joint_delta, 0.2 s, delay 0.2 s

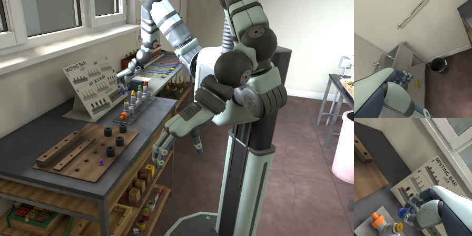R joints 150 20 -69 135 -39 21 -28, 299 -507 178, 3 -3 -100, 81 -59 4, 6, tips 12 28 104, 20 48 106, 5 45 105, -8 34 52. L joints 160 -14 -62 125 -56 -16 -18, 407 352 344, 0 0 -100, -100 0 0, 81, tips 13 10 103, 18 -89 104, 3 -89 105, -11 -90 102. Torso joints 709. Base. Camera 631 789 662, -40 -81 -43, -91 42 5

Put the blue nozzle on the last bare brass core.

R500552466470500505497494t501506499i499495499m500500500r500500500 B500500500
